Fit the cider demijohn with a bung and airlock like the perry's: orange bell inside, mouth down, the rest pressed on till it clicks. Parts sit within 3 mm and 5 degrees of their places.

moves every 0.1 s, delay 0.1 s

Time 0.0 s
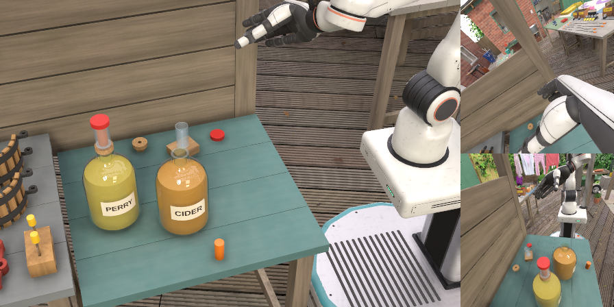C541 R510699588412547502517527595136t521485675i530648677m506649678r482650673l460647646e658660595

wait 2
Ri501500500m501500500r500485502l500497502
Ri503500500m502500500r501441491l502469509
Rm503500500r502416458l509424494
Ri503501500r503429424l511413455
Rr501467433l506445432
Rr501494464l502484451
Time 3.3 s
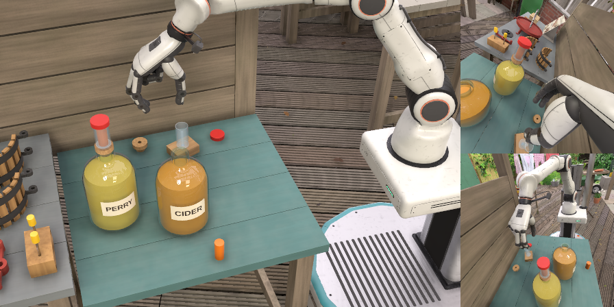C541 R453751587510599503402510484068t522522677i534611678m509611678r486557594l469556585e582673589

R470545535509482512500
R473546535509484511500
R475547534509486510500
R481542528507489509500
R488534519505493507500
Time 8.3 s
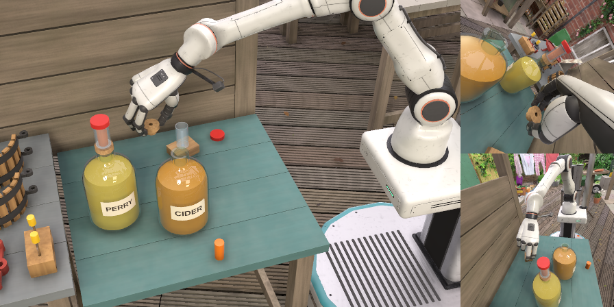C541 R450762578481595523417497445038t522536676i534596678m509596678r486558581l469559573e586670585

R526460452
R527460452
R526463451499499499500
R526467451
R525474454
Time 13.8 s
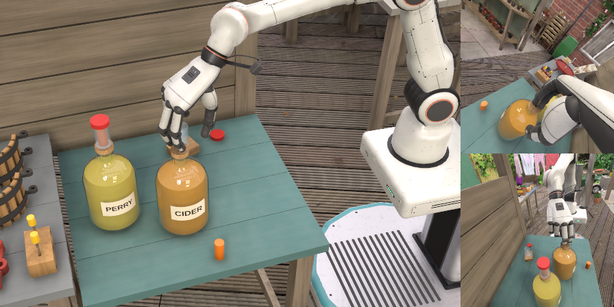C541 R477745545499600498418498443055t522529677i534604679m509605678r486557593l470555585e602662581

R501484500
R501485500i500499499m500499499
R501492501
hold
Rm500499499
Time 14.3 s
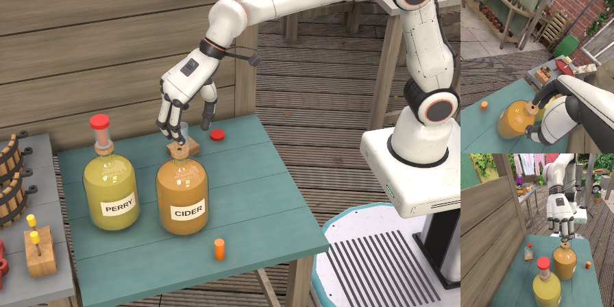C541 R477740545500600500418500443055t522529677i534604678m509605679r486557593l470555585e603662581

hold
R501498500t500497500i500503500m500502500
R501490503500504501500m500503500
R500483507499508503500
R499484518498513505500
R497492530498518507500
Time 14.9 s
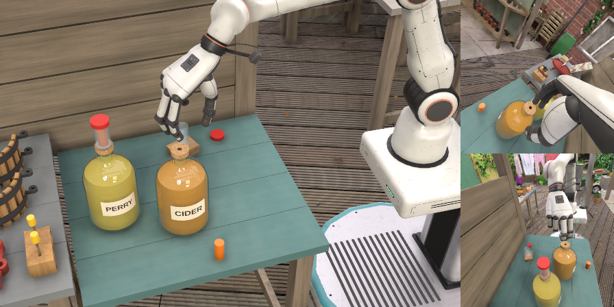C541 R477736546499600499415499448059t521526677i534607678m509607678r486557593l470555585e605661581

R497502538497522510500
R497509539496525512500
R498511533496522510500
R498509523498517507500
R498509520499515505500
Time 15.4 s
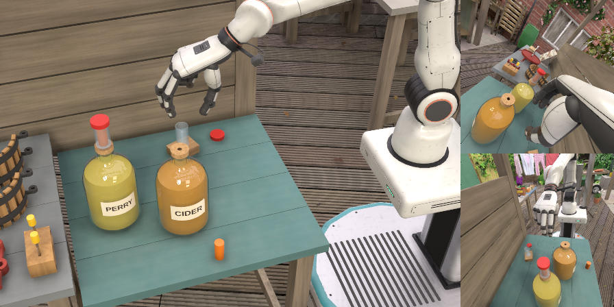C541 R474737563482598495403481485060t521526677i534607678m509607678r486557593l470555585e618658583

R499509519499514505500
R499509519499514504500
R498510519498514502500
R497510519498515501500
R497510519498515501500
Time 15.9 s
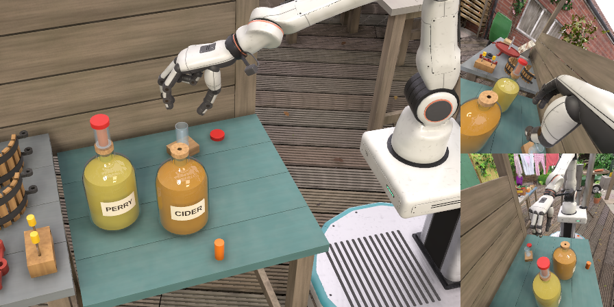C541 R472742574473596497404474512060t521526677i534607678m509607678r486557593l470555585e620657584

R496511521498517501500
R496514526496522500500
R494518531495526500500
R493521535494528500500
R493525538492530499500
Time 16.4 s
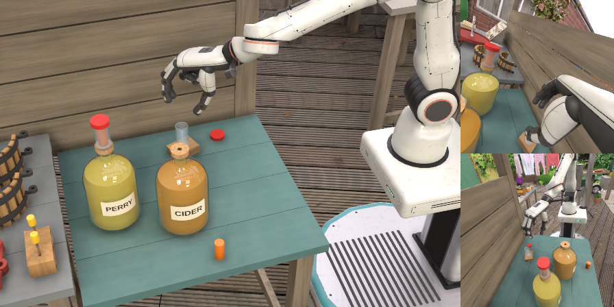C541 R470750588472596499418477552060t521526677i534607678m509607678r486557593l470555585e611659583

R494529539488531499500
R495533538486529501500
R496537531487526502500
R498538523489523502500
R500533513493515502500
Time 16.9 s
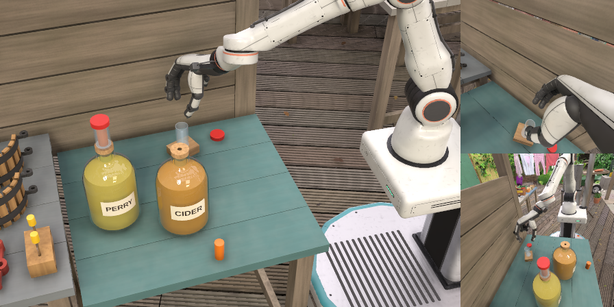C541 R466765605470595491451492587060t521526677i534607678m509607678r486557593l470555585e599663584

R501525505498507501500
R501512501
R501504500
R501499500
hold
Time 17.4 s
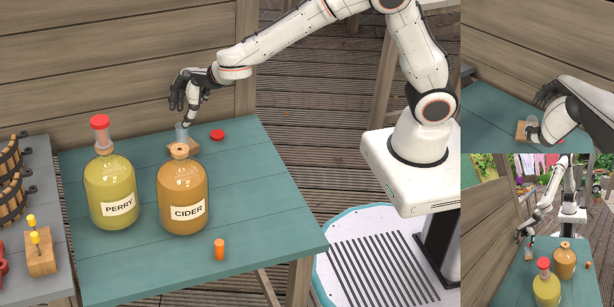C541 R466777608467594490464497593060t521526677i534607678m509607678r486557593l470555585e592666585

hold
hold
R502508499t500506500i500495500m500495500
R502518499499500500500
R502526499i500495500m500495500
R501527500t500503500i500499500m500499500r499500499l500500499
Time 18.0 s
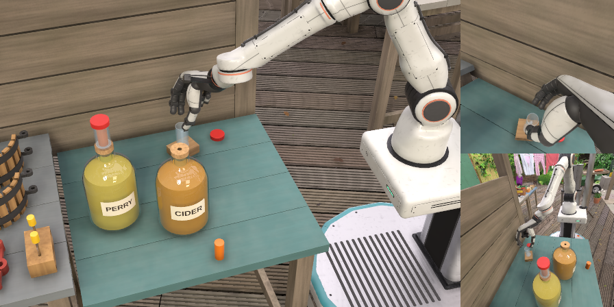C541 R466781608467594490464498593052t522530677i534603678m509603678r486557593l470555585e591667585

R501522500t500501500i500499500m500499500r499500500l500501500
R501513500500500501500t500502500i500498500m500499500r500500499l500500499
R501505500t500499500i500499500r500500501l500500501
hold
hold
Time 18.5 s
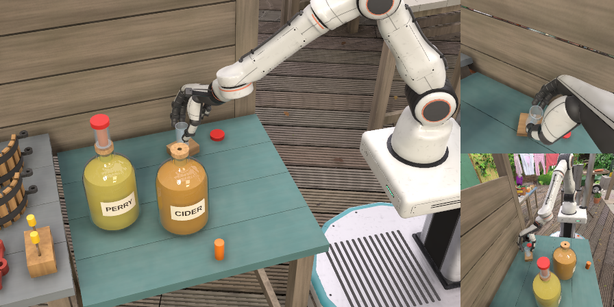C541 R466790608467594489464498593047t522533677i534600678m509601678r486557593l470555584e586670585

hold
R501500500t500505500i500495500m500495500
hold
R501501501t500505500i500495500m500495500
Rt500504500i500495500m500495500
Rt500504500i500495500m500495500
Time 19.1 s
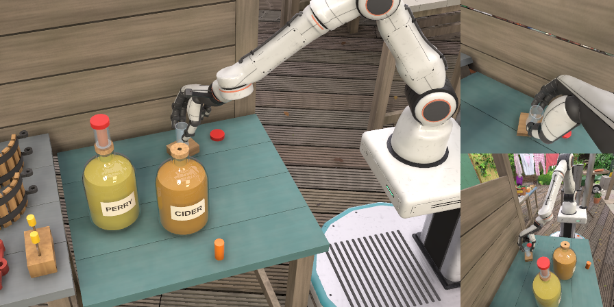C541 R466791608467594489464498593038t522536677i534596678m509596678r486557594l470555585e586670585

R501498500t500504500i500495500m500495500
Rt499500500i500495500m501500500
R501497500t500504499i500498499m500499499l501500499
R501490500t500510497i499497498m500496498r500501497l501501497
R501479500t502516496i499495498m499493498r500500496l501501496
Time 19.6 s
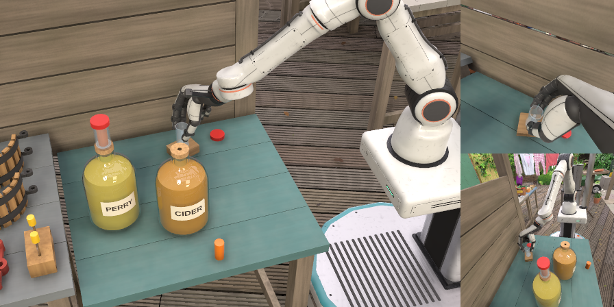C541 R466791608467594489464498593033t521537677i534590678m509592678r486557594l470555585e586670585

R501469498t501515496i499494498r500500496
R501461494t501514497i499493499m500493498r500500496l501501496
R502454483500501499500r500500496
R503448471500502500500i499493498r500501496l501501497
R503448460500502500500r500501496l500500497
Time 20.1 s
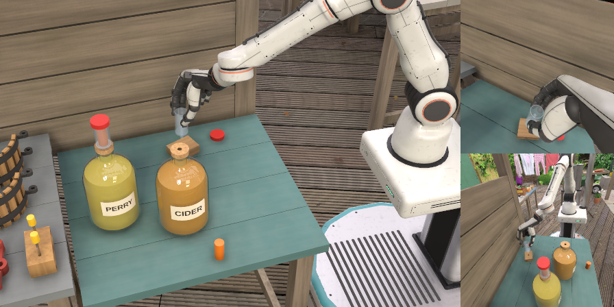C541 R466774605467594490465498594030t522540676i534591678m509592678r486557588l470557579e594665584

R503451456500502499500
R503453454500502499500r500501496l500501497
R504454452500502500500
R504456451500502500500r499501497l500501497
R504457450499502499500
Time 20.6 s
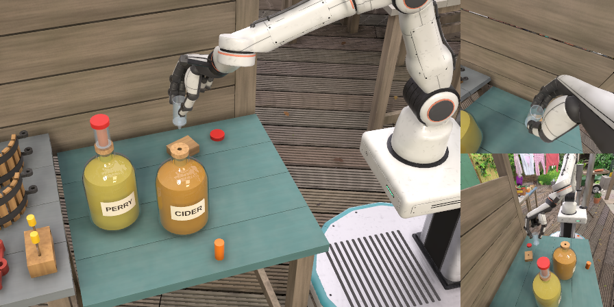C541 R468747581466594492469497595030t522540676i534591678m509592678r486558582l470558575e602662578

R503458448499502499500r499502498l500501498
R503460448500502500500
R503464448500502500500
R504471451
R503484459499501500500
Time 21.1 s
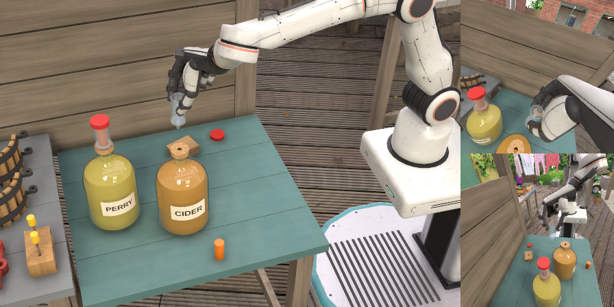C541 R470726554466594494474497597030t522540676i534591678m509592678r485560580l469560572e599664569

R502497470
R501510483
R501515493
R501511499
R501503501
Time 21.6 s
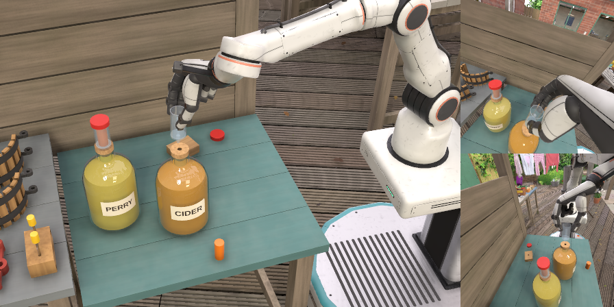C541 R470726539466594494475497597030t522540676i534591678m509592678r485560580l469560572e596668563

hold
hold
R499502501500500497500
R498505501500500495500
R499507501500500496500
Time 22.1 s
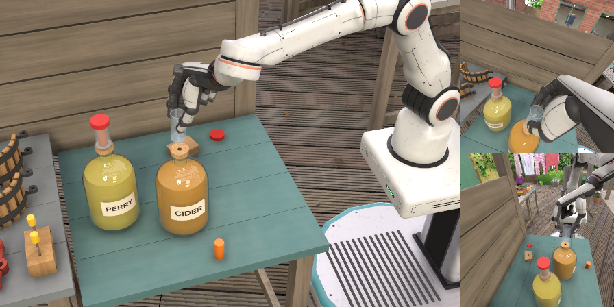C541 R471727539467594494475498597030t522540676i534591678m509592678r485560580l469560572e595668563

R500507501
R501508501
R501510501
R501511501
R501510501
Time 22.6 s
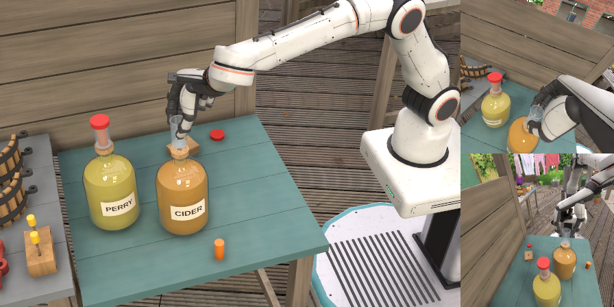C541 R470732539471595494475499597030t522540676i534591678m509592678r485560580l469560572e593669562

R501506501
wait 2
R501500501t501510498i499495499m500495498r500501499
R501501501t500504499i500498499m500498499
Rt500499500i500501500m500501500r500499500
R501501501t500499500i500501500m500502500r500499500
Rt500498500i500502500m500502500
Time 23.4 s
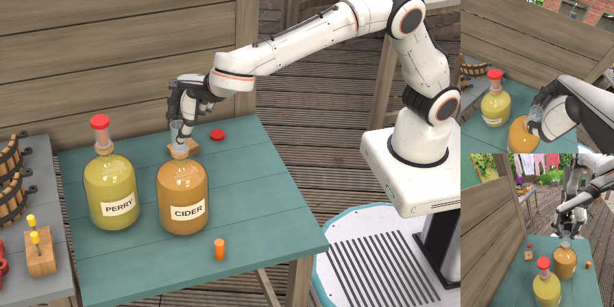C541 R470735539471595494475499597032t522539676i534591677m509592678r486560579l469560572e593669562

R501498501t500498500i500503500m500503500
R501487501t500494500i500506500m500506500r500500502l500499502
R501476501501500499500i500507500m500506500r500499505
R500472499501500495500l501497507
R499477496502500491500t500499500r500498509l501498504
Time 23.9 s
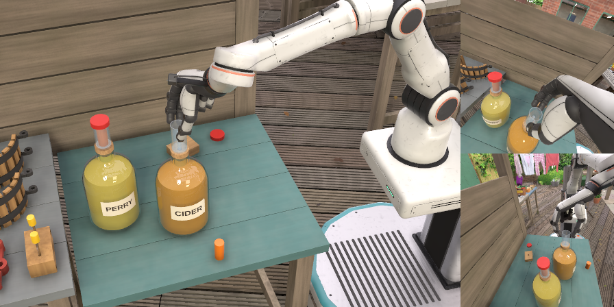C541 R470730539471596494475498597044t522533677i534598678m509599678r486559582l469559574e593669562

R499487492502500489500l501498507
R500495489502500488500r500499506l501499506
R501498487503500487500r500500503
R501502487502499488500r500500503
R501508489501499491500l500500501
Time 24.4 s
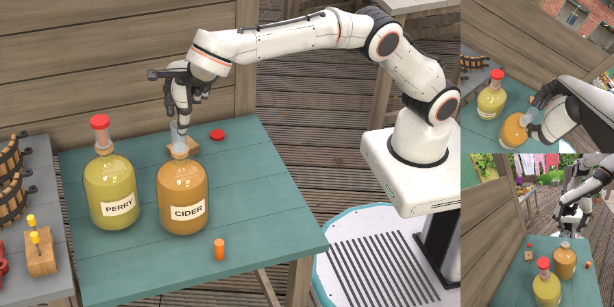C541 R471723535491600498475499597047t521532676i534600678m509600678r486557592l470556583e579682554

R502511494501500494500
R502511498500500497500
R501510500499500499500
R502514500498500498500i499501501
R502518499
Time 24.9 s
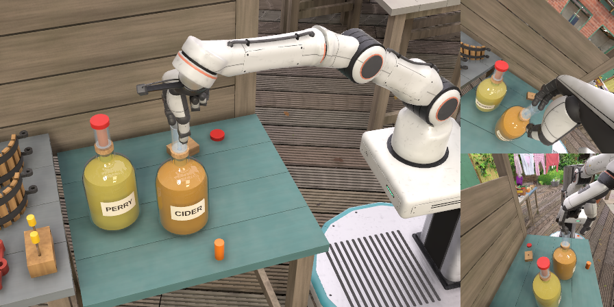C541 R472727532499600500475500597046t521532677i534599677m509600678r486557594l469555584e572690550

R502522499497500497500m499501501
R502524498i499503502
R502526498m500502500
R503526497497501494500i500505503m500503501
Ri500506503
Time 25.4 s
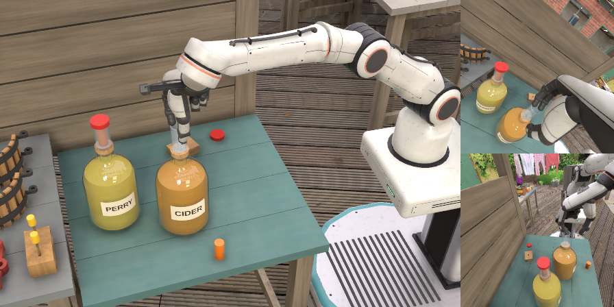C541 R471727532496600500474499597044t521532677i533597676m509599677r486557594l469555584e574688551

R502522497i500507503
R502514497497500494500i500507503m500503501
R502505498498500495500i500507503m500503501
R501496500i500507502
R501489501498500497500m500499499
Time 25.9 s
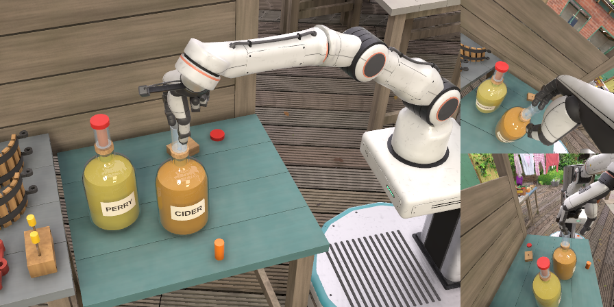C541 R472726531498600501474498597048t521532677i534601679m509602678r486557594l469555584e573690550

R501485503i500501499m500498499
R502488502i500496498
R502495502
Ri500497499
hold
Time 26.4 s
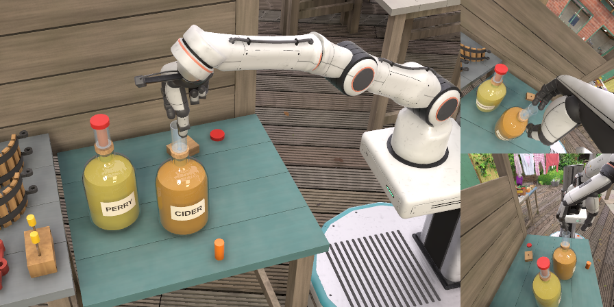C541 R472722531500600499474501597048t521532676i533602678m509601678r486557594l469555584e568697548

hold
hold
R501499501
R501499502
R501500502
hold
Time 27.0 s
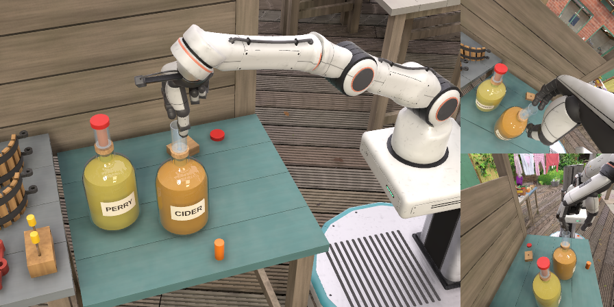C541 R472722531500600499474501597047t521532677i533601678m509601678r486557594l469555584e568697548

hold
R505494497500501501500m500501500
R508490493
R512492490500500502500
R513499489499500503500
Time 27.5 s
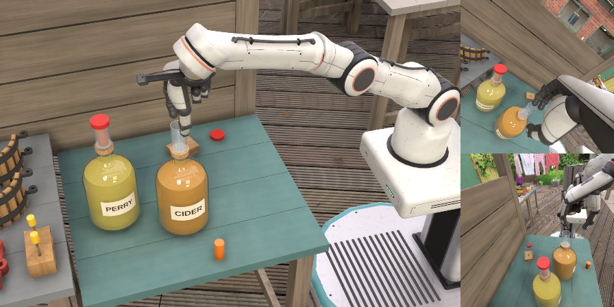C541 R473719530499600499475501597048t521532677i533601678m509601678r486557594l469556584e568698547

R515500489498501505500
R515501488498501505500
R515501487498501505500
R517504485496501508500
R521508482494501511500
